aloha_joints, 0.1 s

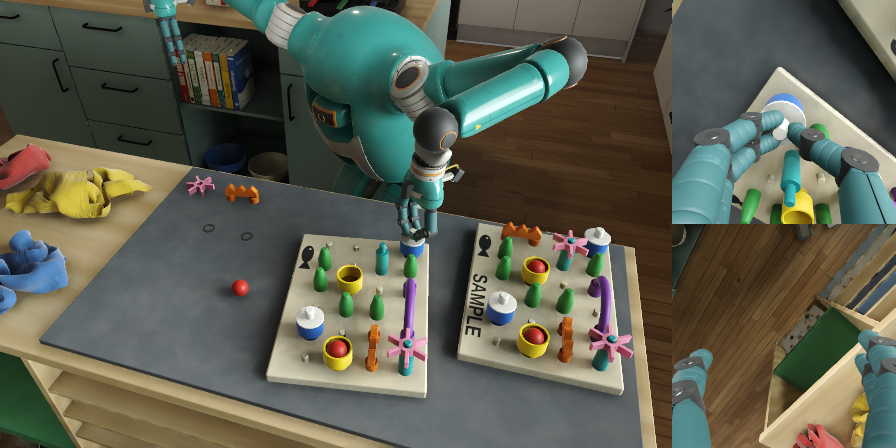R joints 141 111 -81 117 119 -111 -30, 364 -377 1057, 0 1 -100, 32 95 1, 126, tips 0 -75 146, 12 74 147, -12 74 147. L joints 85 132 -60 118 122 -80 -94, 338 463 946, 0 -9 -100, 27 96 -9, 3, tips 0 10 144, 12 -9 146, -12 -10 147. Torso joints 370. Base. Camera 983 977 1661, -50 -57 -65, -75 67 -2
[1.484, 2.299, -1.048, 2.052, 2.126, -1.404, -1.647, 0.02, 0.000, 0.010, 0.144, 0.012, -0.009, 0.146, -0.012, -0.010, 0.147, 2.468, 1.931, -1.414, 2.035, 2.074, -1.931, -0.529, 1.00, 0.000, -0.075, 0.146, 0.012, 0.074, 0.147, -0.012, 0.074, 0.147, 0.370, 0.000, 0.000, 0.000]

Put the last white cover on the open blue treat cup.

[1.485, 2.299, -1.044, 2.049, 2.128, -1.408, -1.647, 0.12, 0.000, 0.018, 0.145, 0.012, -0.018, 0.147, -0.012, -0.017, 0.147, 2.468, 1.931, -1.414, 2.035, 2.074, -1.931, -0.529, 1.00, 0.000, -0.075, 0.146, 0.012, 0.074, 0.147, -0.012, 0.074, 0.147, 0.370, 0.000, 0.000, 0.000]
